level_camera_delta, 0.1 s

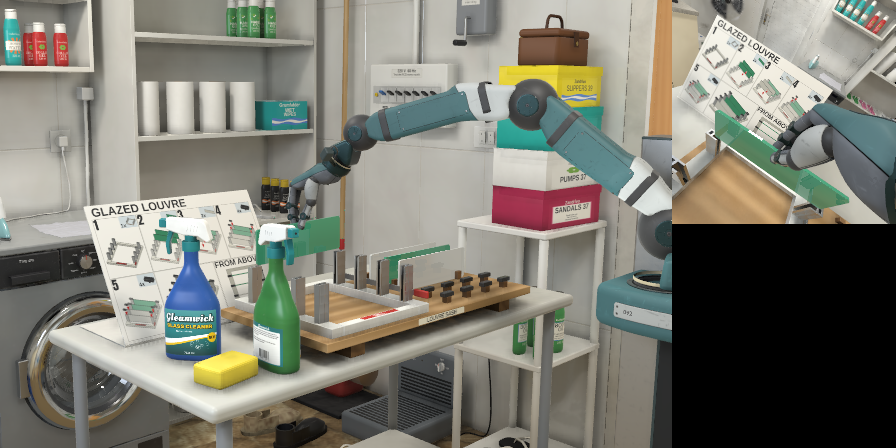R -77 299 1781, -18 97 -18, -74 -1 67, 0, tips 16 40 125, 22 56 125, 5 55 125. Base. Camera 520, 0 17 99, 100 -1 0

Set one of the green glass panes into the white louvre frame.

R499506499500500500499t501510496i499494498m500495498 B500500500
